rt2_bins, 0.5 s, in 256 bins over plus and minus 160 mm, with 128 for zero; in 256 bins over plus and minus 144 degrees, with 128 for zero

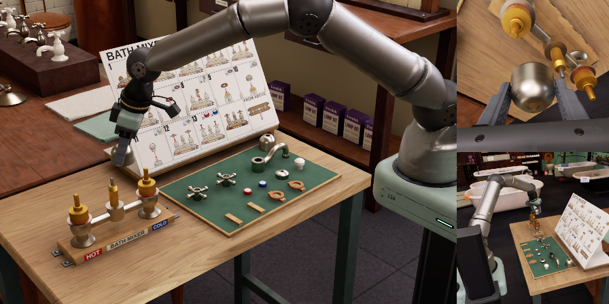R 578 -457 1018, 22 -21 -95, 67 74 -1, 51. Base. Camera 1186 677 1680, -56 -69 -47, -77 64 -1

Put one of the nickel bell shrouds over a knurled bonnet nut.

0 213 140 123 128 128 129 159 128 128 128
